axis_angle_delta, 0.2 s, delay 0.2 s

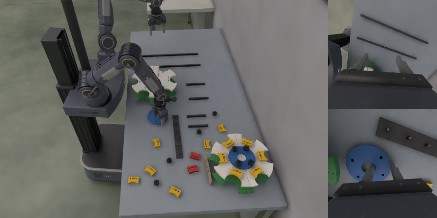R 434 -185 840, 0 0 -100, 51 -86 0, 47. L 364 376 1092, 0 0 -100, 92 39 0, 81. Base. Camera 550 -1182 2036, -6 67 -74, 100 8 -1

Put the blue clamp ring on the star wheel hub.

right position: 0.0 0.0 9.7; rotation: 0.97 -0.16 0.17 0.1; gripper: 3.4
left position: 0.0 0.0 0.0
base: 0.0 0.0 0.0
